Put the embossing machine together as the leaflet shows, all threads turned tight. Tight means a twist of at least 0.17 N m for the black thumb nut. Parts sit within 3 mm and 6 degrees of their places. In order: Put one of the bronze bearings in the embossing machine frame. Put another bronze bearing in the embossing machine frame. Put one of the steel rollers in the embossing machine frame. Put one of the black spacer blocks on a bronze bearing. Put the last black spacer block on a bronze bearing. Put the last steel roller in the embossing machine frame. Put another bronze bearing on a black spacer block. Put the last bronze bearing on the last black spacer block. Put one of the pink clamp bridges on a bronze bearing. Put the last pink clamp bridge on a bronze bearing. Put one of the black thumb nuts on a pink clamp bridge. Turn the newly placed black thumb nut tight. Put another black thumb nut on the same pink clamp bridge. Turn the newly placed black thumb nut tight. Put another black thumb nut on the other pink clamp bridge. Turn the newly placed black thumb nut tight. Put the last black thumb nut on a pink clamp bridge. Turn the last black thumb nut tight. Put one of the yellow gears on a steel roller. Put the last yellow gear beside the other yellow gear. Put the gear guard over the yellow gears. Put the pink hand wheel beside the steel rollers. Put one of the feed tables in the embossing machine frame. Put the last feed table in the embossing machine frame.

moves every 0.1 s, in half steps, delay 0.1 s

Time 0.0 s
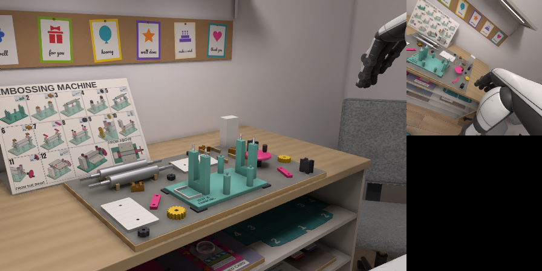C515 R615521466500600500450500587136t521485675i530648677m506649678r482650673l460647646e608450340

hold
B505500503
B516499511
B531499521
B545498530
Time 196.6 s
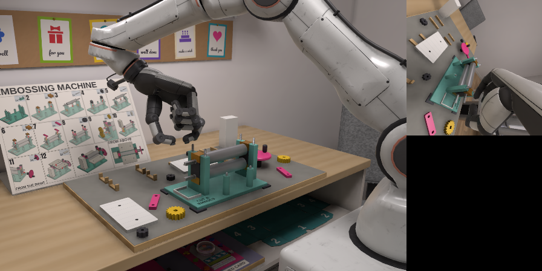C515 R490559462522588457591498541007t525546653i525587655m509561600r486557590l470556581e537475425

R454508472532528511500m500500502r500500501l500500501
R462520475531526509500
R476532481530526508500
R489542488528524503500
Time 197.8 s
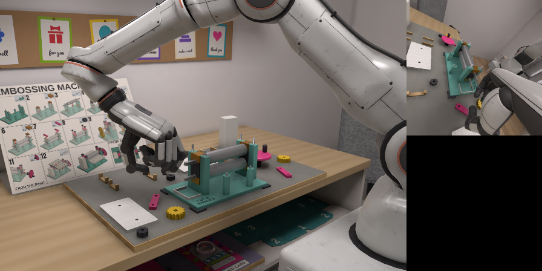C515 R477577456503600500600497499013t525542654i525591656m509561605r486557593l469556584e532476418

R503510500
R503532500
R501550499
R501556499
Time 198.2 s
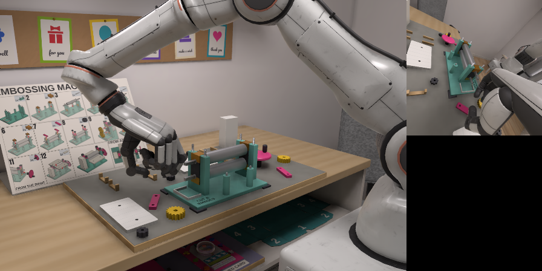C515 R477580456504600500600496499013t525542654i525591656m509561605r486557593l469556584e531478419

R503552500
R503546500
R503530500
R503512500
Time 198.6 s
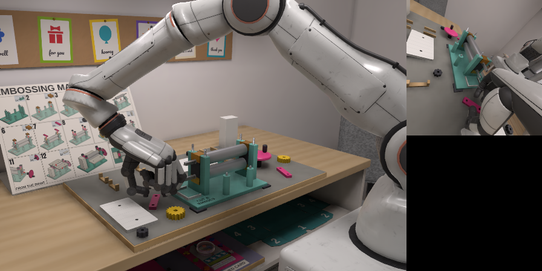C515 R477592456504600500600496499013t525542654i525591656m509561605r486557593l469556584e528482420

hold
hold
R503496500500500500500t500506500i500495500
R503498500
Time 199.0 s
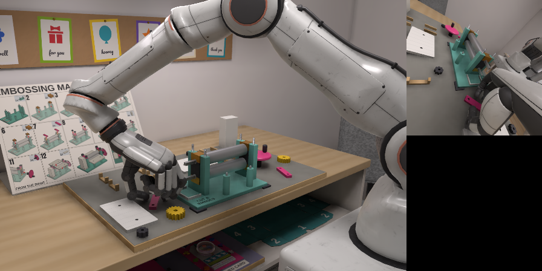C515 R477594456504600500600496499013t525542654i525591656m509561605r486557593l469556584e527483420

Ri500495500
Ri501495500
Ri501495500
Rt500502500i501495500
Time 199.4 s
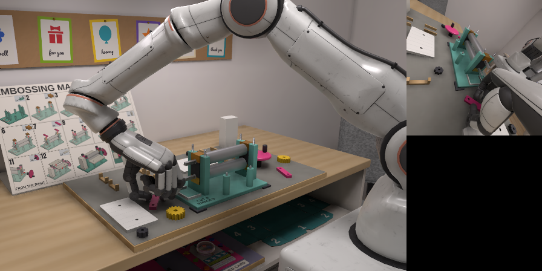C515 R477594456504600500600496499004t525548654i525586657m509561605r486557593l469556584e527483420

Rt500503500i500495500
Rt500499500i499500500
Rt500501499i500498499m500501500
Rt501503498i501497497m500500497r500501497l501500497
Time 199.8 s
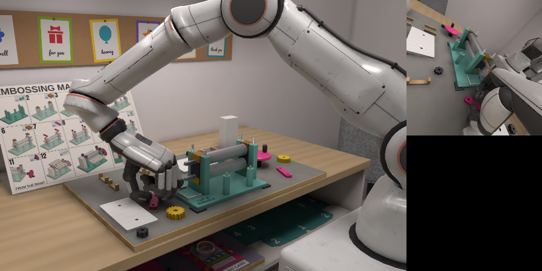C515 R477594456504600500600496499002t524549655i525582657m509561605r486557593l469556584e527483420

Ri501497498m500500495r500500496l501501496
Rt500504499i500496499r500500496
Ri500495499m500500495r500500496l501501496
Rt500505498m500500496r500500496
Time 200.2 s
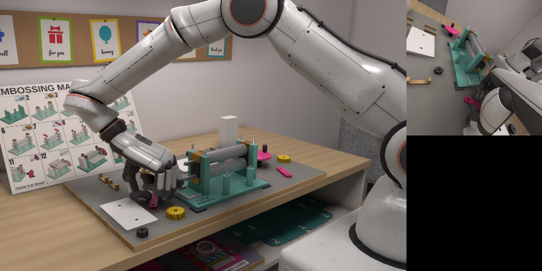C515 R477594456504600500600496499002t525548654i526582656m509561601r486557590l470556581e527483420

Rt501506498i501494497m500500496r499501496l500501497
R501486499t501507497i501493497m500500496r499501496l500501497
R501462499m500500496r500501496l500501497
R499434499m500500496r500501496l500501497
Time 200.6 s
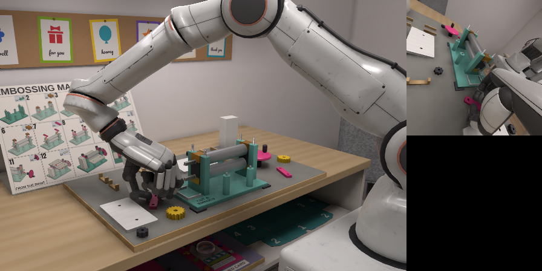C515 R477593456504600500600496499002t524548655i526582657m509562595r486558585l470558577e528482420

R497412497m500501496r500501497l500501497
R499398499
R503390500500496500500m500502498r499502498l500501498
R520396509499482499500
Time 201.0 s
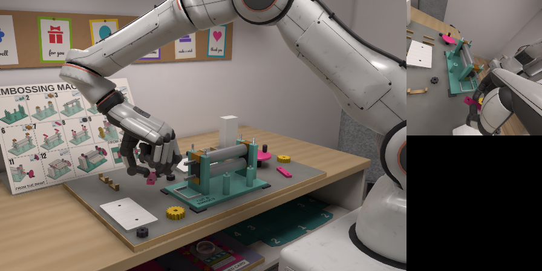C515 R476575455503600500600497499002t524548655i526581657m509562590r486559581l469559573e532476418

R548410521500460497500
R574438537501446499500
R592468544501442499500
R597490549501444499500
